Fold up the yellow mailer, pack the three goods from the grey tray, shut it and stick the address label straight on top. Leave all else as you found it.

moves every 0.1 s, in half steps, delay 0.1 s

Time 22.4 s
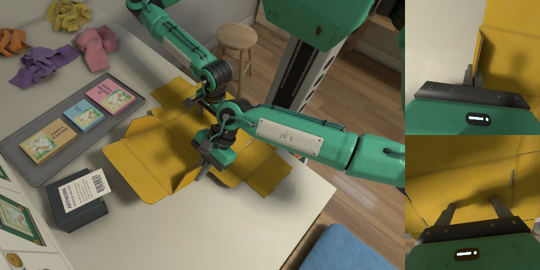C556 R510676379499600500431499572089e454614452 L499663319469590470431500572002e597591296

L503502508529498472500
L510482515514500485500
L518468522503500498500
L523460525495500506500
L526460530491500511500
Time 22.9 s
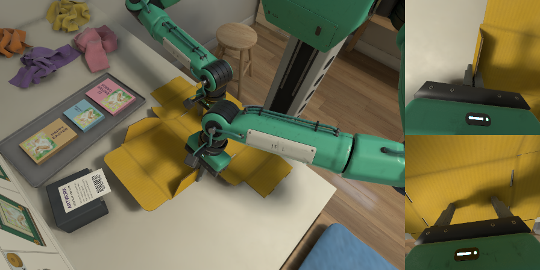C556 R510676379499600500430499572089e454614452 L501661320478595478431500572002e596589297

L531464534491500511500e520484491
L534470537491500511500
L535476539489500512500
L536484541489502512500
L536492541489502512500
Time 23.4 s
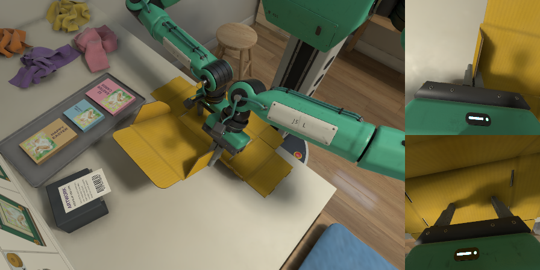C556 R510676379499600500430499572089e454614452 L510651328463586464430501572002e603587294

L536498541491500511500
L536506541491500511500e506516501
L534514537492502510500
L530520535494502509500
L526524530492502510500
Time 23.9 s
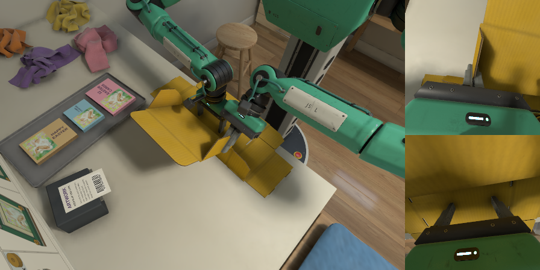C556 R510676379499600500430499572089e454614452 L518650337455578456430500572002e604589294

L522528528492502510500
L519532523492500510500
L513532518492500510500e496526508
L506528513492500510500
L505530511493502507500
